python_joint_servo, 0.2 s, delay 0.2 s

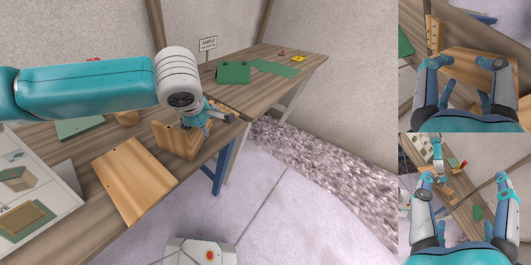R joints 37 66 17 104 -58 92 -110, 398 -326 1435, 27 85 -46, 94 -34 -6, 126, tips 0 -73 123, 72 0 123, 0 72 123, -72 0 123. L joints 43 19 -65 95 18 -77 104, 465 28 961, 52 -14 -85, -79 -47 -41, 55, tips 0 34 123, 34 0 123, 0 -35 123, -35 0 123. Torso joints 640. Base. Head 5 46. Camera 156 7 1235, 69 6 -72, 9 -100 0
right.servo_j([0.651, 1.149, 0.301, 1.812, -1.019, 1.600, -1.924])
right.gripper.move(0.126)
right.move_thumb(0.000, -0.073, 0.123)
right.move_index(0.072, 0.000, 0.123)
right.move_middle(0.000, 0.072, 0.123)
right.move_ring(-0.072, 0.000, 0.123)
left.servo_j([0.758, 0.333, -1.143, 1.657, 0.321, -1.338, 1.809])
left.gripper.move(0.055)
left.move_thumb(0.000, 0.034, 0.123)
left.move_index(0.034, 0.000, 0.123)
left.move_middle(0.000, -0.035, 0.123)
left.move_ring(-0.035, 0.000, 0.123)
torso.move(0.640)
base.move(0.000, 0.000, 0.000)
head.move(0.086, 0.808)

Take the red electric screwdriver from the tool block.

left.servo_j([0.757, 0.366, -1.118, 1.801, 0.335, -1.454, 1.825])
